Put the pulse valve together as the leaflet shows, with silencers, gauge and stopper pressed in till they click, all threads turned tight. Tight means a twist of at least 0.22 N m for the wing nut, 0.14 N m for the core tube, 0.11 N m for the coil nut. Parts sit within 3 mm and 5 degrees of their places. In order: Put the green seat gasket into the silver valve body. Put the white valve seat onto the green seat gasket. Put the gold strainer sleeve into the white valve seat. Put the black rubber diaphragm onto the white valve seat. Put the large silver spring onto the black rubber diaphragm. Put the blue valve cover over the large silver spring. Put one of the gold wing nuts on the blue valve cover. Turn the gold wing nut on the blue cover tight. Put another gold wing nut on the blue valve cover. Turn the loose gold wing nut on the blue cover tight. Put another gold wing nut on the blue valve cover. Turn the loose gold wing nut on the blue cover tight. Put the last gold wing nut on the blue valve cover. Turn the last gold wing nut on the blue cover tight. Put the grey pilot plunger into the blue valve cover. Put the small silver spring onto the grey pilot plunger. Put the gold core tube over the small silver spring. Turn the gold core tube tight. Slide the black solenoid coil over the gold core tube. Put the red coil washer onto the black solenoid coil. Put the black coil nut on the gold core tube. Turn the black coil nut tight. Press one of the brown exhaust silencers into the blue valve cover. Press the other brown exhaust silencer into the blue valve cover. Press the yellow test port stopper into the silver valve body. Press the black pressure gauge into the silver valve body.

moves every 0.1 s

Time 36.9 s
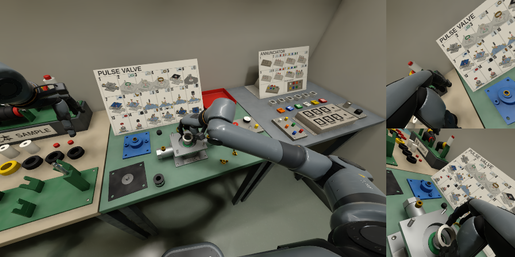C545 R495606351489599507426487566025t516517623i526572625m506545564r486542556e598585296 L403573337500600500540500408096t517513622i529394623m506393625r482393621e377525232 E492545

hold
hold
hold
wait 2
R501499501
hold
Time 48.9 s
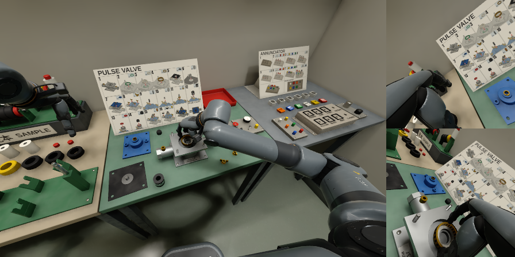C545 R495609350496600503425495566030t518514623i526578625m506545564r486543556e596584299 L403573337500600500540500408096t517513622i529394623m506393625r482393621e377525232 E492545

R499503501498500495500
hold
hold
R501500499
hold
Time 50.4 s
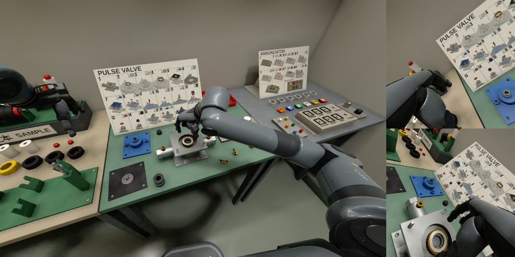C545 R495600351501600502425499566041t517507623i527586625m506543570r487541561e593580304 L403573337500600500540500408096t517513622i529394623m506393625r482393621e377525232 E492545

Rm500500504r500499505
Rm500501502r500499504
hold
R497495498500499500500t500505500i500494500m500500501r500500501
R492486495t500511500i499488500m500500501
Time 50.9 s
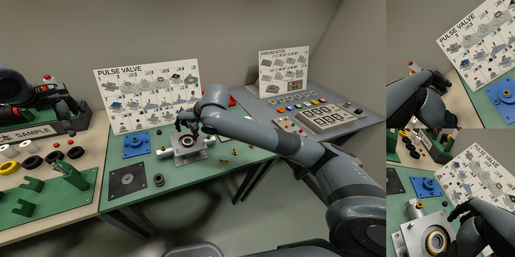C545 R494598350501600501424500566041t517507623i527585625m506544574r487540566e593579304 L403573337500600500540500408096t517513622i529394623m506393625r482393621e377525232 E492545

R481485489500498500500t500511500i499488500
R469495482500497500500t500510500i499488500
R461507476499497500500t500507500i500495500
R459513475500497500500t500507500i500496500
R459516476500496500500t500505499i499491498m500500499r500500499
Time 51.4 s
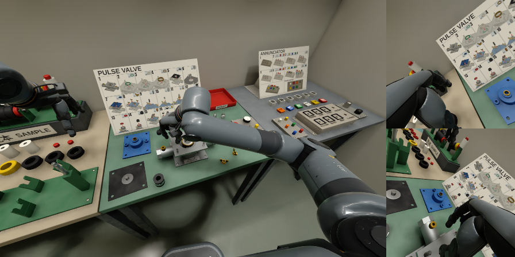C545 R478598340501600501421500562020t517521624i526570625m506544575r487540566e581581310 L403573337500600500540500408096t517513622i529394623m506393625r482393621e377525232 E492545

R460518476500496501500t500499500i500498500m500499500r500500501
R460519475500497501500t500501500i500499500m500499500r500500501
R460519475500497501500t501513497i499490497m500500498r500500499
R459518476500496500500t500501500i500502500m500501500r500500499
R459518476500496500500t499499501r500499500
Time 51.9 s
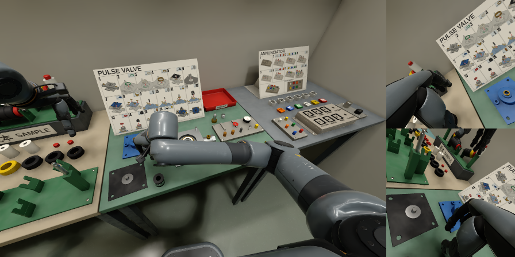C545 R456608327501600501417500556006t518530622i525561623m506544574r487540566e563586312 L403573337500600500540500408096t517513622i529394623m506393625r482393621e377525232 E492545

R461518476500497501500t499494502r500500501e468504500
R463517477500497501500i500503501
R467515480500497501500
R473512483
R483508489500499501500
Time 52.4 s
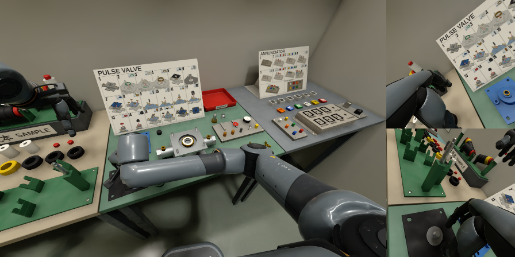C545 R437616316500600501415500552016t516524624i525569625m506544575r487540567e547589311 L403573337500600500540500408096t517513622i529394623m506393625r482393621e377525232 E492545

R493503495
hold
hold
hold
hold
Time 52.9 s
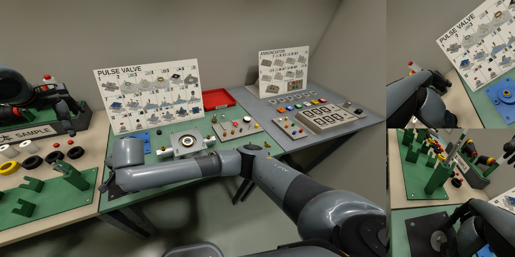C545 R436617314500600500414499552016t516524624i525569625m506544575r487540567e545589310 L403573337500600500540500408096t517513622i529394623m506393625r482393621e377525232 E492545

R500505501
R501510501
R501513501
R501514501
R500512500
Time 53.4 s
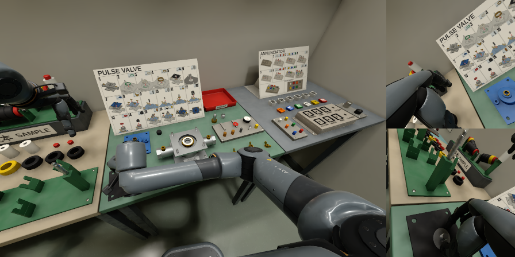C545 R436622315500600500414500552016t516524624i525569625m506544575r487540567e546591309 L403573337500600500540500408096t517513622i529394623m506393625r482393621e377525232 E492545

R500509500
hold
hold
hold
R500500500t500507500i499495500
hold
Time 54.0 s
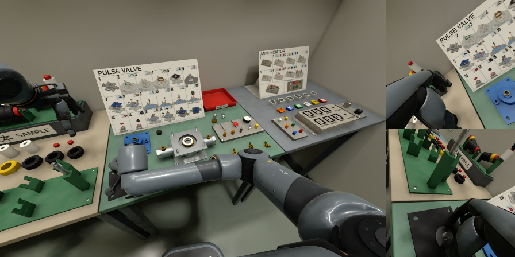C545 R436625315500600500415499552015t516525624i525568625m506544575r487540567e546592309 L403573337500600500540500408096t517513622i529394623m506393625r482393621e377525232 E492545

Rt500507500i499495500
Rt500506500i499495500
Rt500501500i499495500
Ri499494500
Rt501505499i500497499
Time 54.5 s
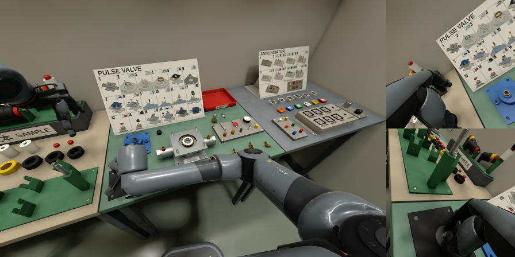C545 R436625315500600500415499552005t516530624i525560626m506544575r487540567e546592309 L403573337500600500540500408096t517513622i529394623m506393625r482393621e377525232 E492545

Rt501510497i499493497m500500498r500500498
Rt501511497i499493497m500500497r500500497
Rt501507498i500494498
Rm500500497r500500497
Rm500500497r500500497
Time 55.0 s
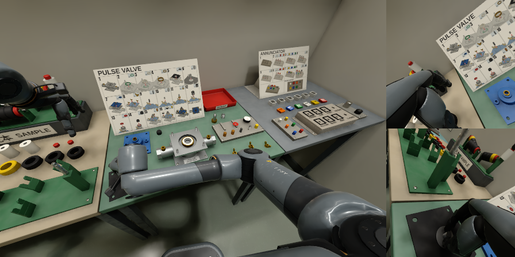C545 R436625315500600500415499552001t516534623i525559624m506544571r487540563e546592309 L403573337500600500540500408096t517513622i529394623m506393625r482393621e377525232 E492545

Rm500500497r500500497
R500498500
R500496500m500500497r500500497
R500489500
R500479500
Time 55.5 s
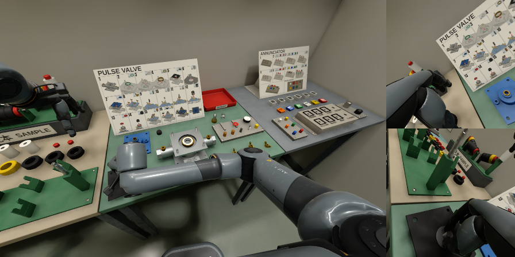C545 R436622315500600500414499552001t516534623i525559625m506544567r487540559e546591309 L403573337500600500540500408096t517513622i529394623m506393625r482393621e377525232 E492545

R503467501500501500500m500500498r500501499
R507459503500502500500t502508498i500492497m500500498r500501499
R516459510500502500500t502509498i499491497m500501498e508484511
R528467517500502499500t502510497i499490496r500501499
R538475523500502499500t502512497i499488496m500500499r500501499
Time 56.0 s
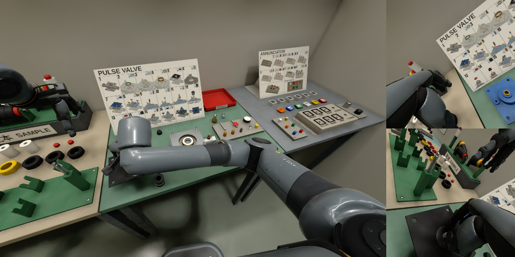C545 R445603320500600501416499554001t516535623i525559624m506545564r487542558e550585314 L403573337500600500540500408096t517513622i529394623m506393625r482393621e377525232 E492545

R542482525499502500500t503513496i499487495m500500499r500501499
R544487526r500501499
R543489526500502500500t504513496i499487495
R543489526
R543490526500502499500
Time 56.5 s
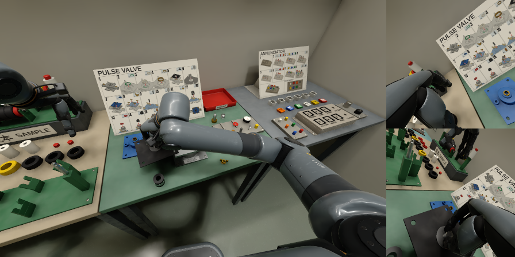C545 R468596334499600500418499557000t516535623i525558624m506545564r486543557e570583313 L403573337500600500540500408096t517513622i529394623m506393625r482393621e377525232 E492545

R544491526500502499500
R544492526500502499500
R544495526500502499500
R542501525500502500500
R534509520500502500500
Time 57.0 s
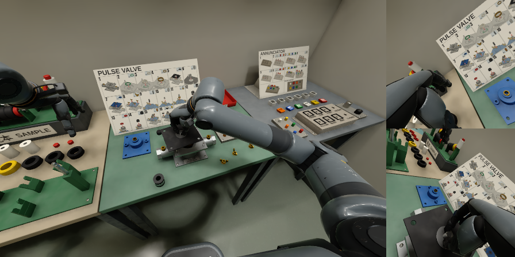C545 R490594348500600501420500560000t516535623i525558624m506545564r486543557e588581307 L403573337500600500540500408096t517513622i529394623m506393625r482393621e377525232 E492545

R521517513
R510516506
R503509502
hold
hold
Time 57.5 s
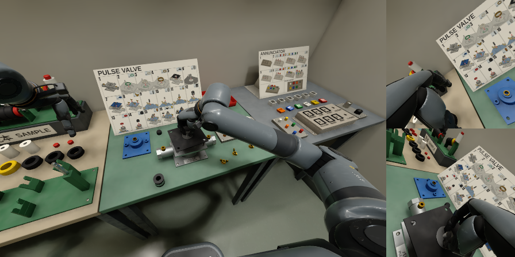C545 R494599351500600500420500561000t516535623i525558624m506545564r486543557e592582303 L403573337500600500540500408096t517513622i529394623m506393625r482393621e377525232 E492545

hold
R500500499500503500500
R500501498500508500500
R500502498501508500500
R500502499501504500500
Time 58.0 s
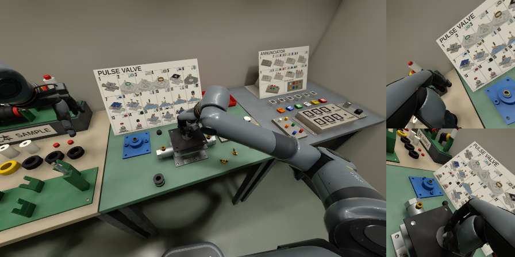C545 R494600350500600501426499567000t516535623i525558624m506545564r486543557e592583303 L403573337500600500540500408096t517513622i529394623m506393625r482393621e377525232 E492545

R500503499
R500503500
R500502500
R500502500
R500503500
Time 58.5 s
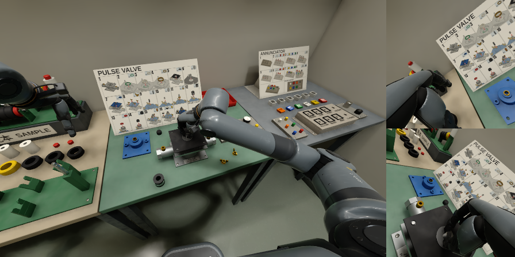C545 R494602350500600501426499567000t516535623i525558624m506545564r486543557e592584302 L403573337500600500540500408096t517513622i529394623m506393625r482393621e377525232 E492545

R500504500t505514496
R501504500
R501505500
R500506500
R500506499
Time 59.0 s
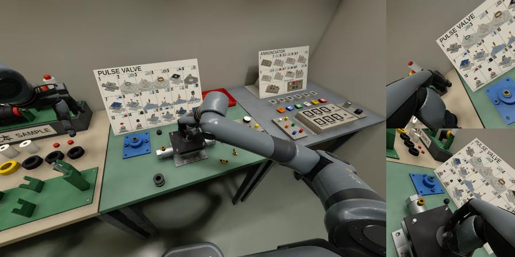C545 R494604350500600501426499567000t516535623i525558624m506545564r486543557e592585301 L403573337500600500540500408096t517513622i529394623m506393625r482393621e377525232 E492545

R500505499
R500505500
R500504500
R500503500
hold
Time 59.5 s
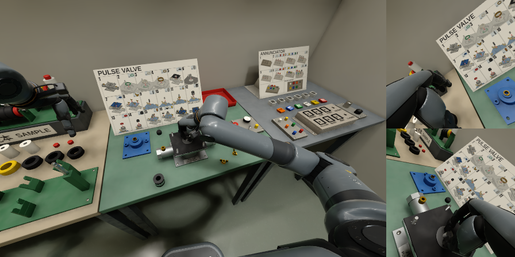C545 R494607350500600501426499567000t516535623i525558624m506545564r486543557e592586300 L403573337500600500540500408096t517513622i529394623m506393625r482393621e377525232 E492545

hold
Rt503510497i499490496
R500499500t501503499i500497499
Rt500499500i500501500
R500497500t500499500i500501500
R500492500t500498500i500502500
R500487500t500498500i500502500
R500483500t501494500i501505500m500500502r500499502
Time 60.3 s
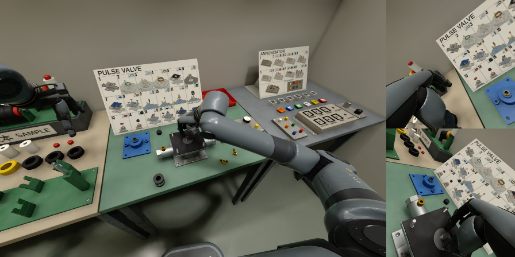C545 R494603350500600501426499567005t516532624i525561625m506545564r486543557e592585301 L403573337500600500540500408096t517513622i529394623m506393625r482393621e377525232 E492545

R500483499t501494500m500499505r500499505
R500490500m500498507r500497507
R500497500m500499508r500498507
Ri500501500m500500506
Rr500500503
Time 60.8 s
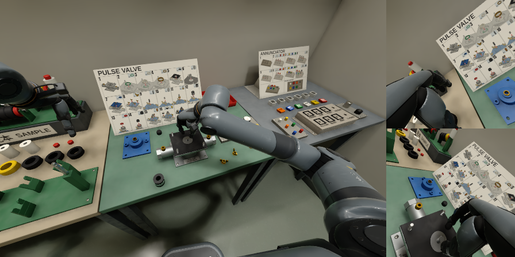C545 R494599350500600501426499567011t517527624i525566625m506544573r487540565e592583303 L403573337500600500540500408096t517513622i529394623m506393625r482393621e377525232 E492545

Rm500500502
Rt500496501i501506502m500500505
Rt500484502i502519503m500502521
Rt500471501i503528501m500523542
Rt501468498i503532497m500555544
Rt500475496i502523496m500554529
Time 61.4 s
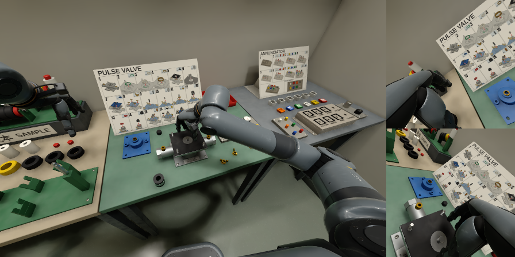C545 R494599350500600501426499567061t517501625i528594627m506564616r487540566e592583303 L403573337500600500540500408096t517513622i529394623m506393625r482393621e377525232 E492545

Rm500538510
Rm500519500
hold
hold
hold
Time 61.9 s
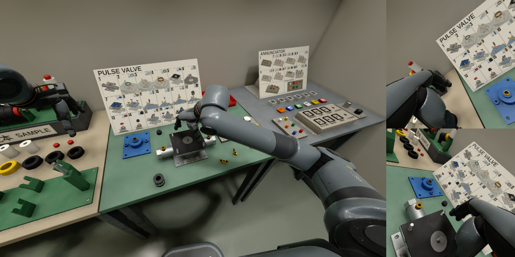C545 R494599350500600501426499567096t516487622i529605624m506607625r487540566e592583303 L403573337500600500540500408096t517513622i529394623m506393625r482393621e377525232 E492545

hold
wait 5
R508495509500502500500t500509502i500497501m500497500
R516492519500503500500t500515502i499491501m500492500
R525496530500505500500t500517501i499489500m500489499
R531503537500506500500t500512500i499490500m500489500
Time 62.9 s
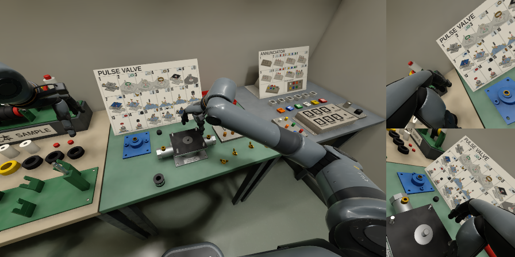C545 R502597360500600501430500572076t517503624i528594625m506597624r487540566e594581303 L403573337500600500540500408096t517513622i529394623m506393625r482393621e377525232 E492545

R534507541500506500500t500510500i499491499m500488500
R535508541500506500500t500512500i499489500m500488500
R535508541500506500500i499489500m500488500
R536509542500506500500i499488500m500488500
R535509542501506500500t500503500i499490500m500488500
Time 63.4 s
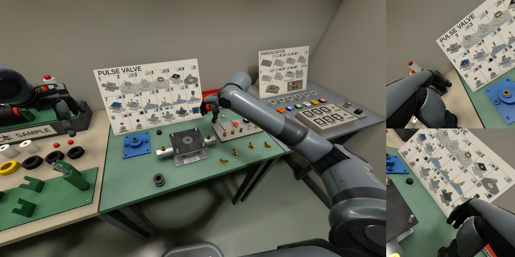C545 R521602383500600500438500579046t517516624i526578625m506579625r487540566e597579302 L403573337500600500540500408096t517513622i529394623m506393625r482393621e377525232 E492545

R535509541501506500500t500502500i500495500m500495500
R534509541501506500500t500502500i500497500m500496500
R534511541500506500500t500503500
R533515539500506500500i500498500
R530519535501506500500t501511498i499494499m500494498r500500498
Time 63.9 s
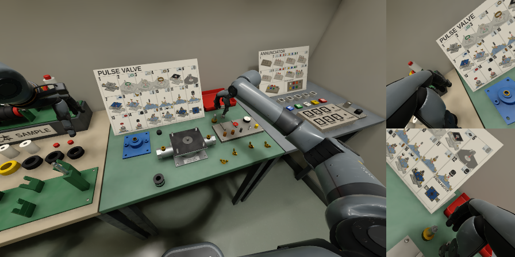C545 R539608405500600500447500585037t517519624i526573625m506573625r487540566e593577306 L403573337500600500540500408096t517513622i529394623m506393625r482393621e377525232 E492545

R521522525501505500500t500502500i500499500m500499500r500500501
R512522515501504500500i500501500m500501500r500500501
R504515506
R501505501t500498500
hold
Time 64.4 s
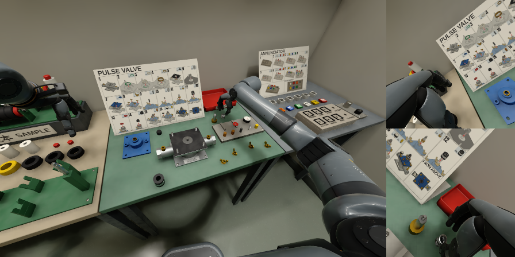C545 R543616411499600501451499587035t517521624i526573625m506573624r487540567e589578307 L403573337500600500540500408096t517513622i529394623m506393625r482393621e377525232 E492545

hold
R500506500
R500512501e500501500
R499515500
R499514500
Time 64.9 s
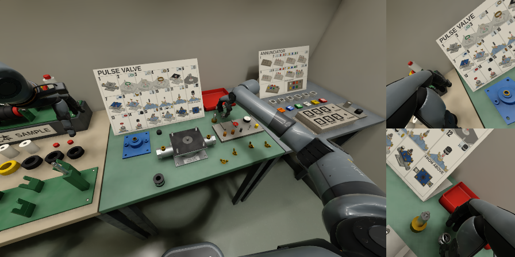C545 R543620411499600501451499587036t517521623i526573625m506573624r487540567e589578307 L403573337500600500540500408096t517513622i529394623m506393625r482393621e377525232 E492545

R500513500
R500509500
R500505500
hold
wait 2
Rt500506500i499495500m500495500
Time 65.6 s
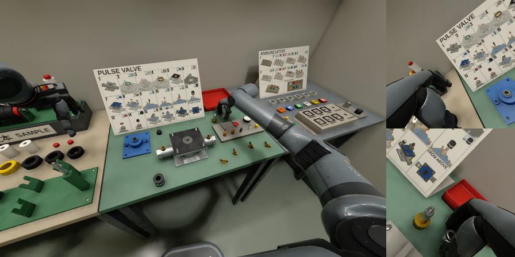C545 R543624411499600501451499587036t517521623i526573625m506573624r487540567e589580307 L403573337500600500540500408096t517513622i529394623m506393625r482393621e377525232 E492545

Rt500511500i499489500m500489500
Rt500512500i499488500m500488500
Rt500501500i500499500m500499500
Rt500505499i500498499m500498499r500500498
Rt501508497i500497498m500497498r500500497
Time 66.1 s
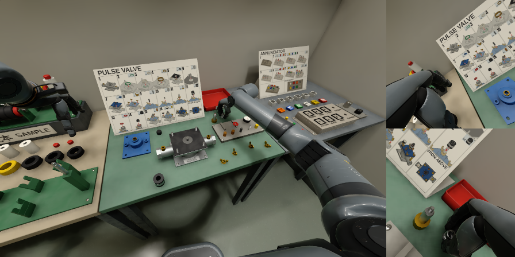C545 R543624411499600501451499587019t517529623i525564625m506565624r487540567e589580307 L403573337500600500540500408096t517513622i529394623m506393625r482393621e377525232 E492545

Rt501509498i500495499r500500497
Rm500496499r500500497
Ri500496499r500500497
Rr500500497
Ri500495499r500500497
